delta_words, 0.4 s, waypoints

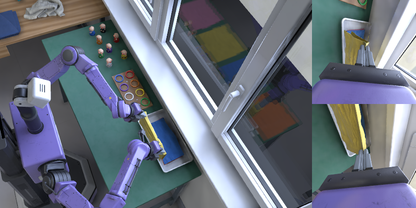R 188 1490 595, 59 75 29, 67 -66 34, 2. L 94 1486 786, 59 76 29, 67 -66 34, 2. Base. Camera 2410, 9 86 50, 99 -11 0

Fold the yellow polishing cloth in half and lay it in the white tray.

R right 70 down 10 away 20 tipaway 7 tipright 16 close 2 L right 60 down 10 away 20 tipaway 8 tipright 16 close 1 B500500500
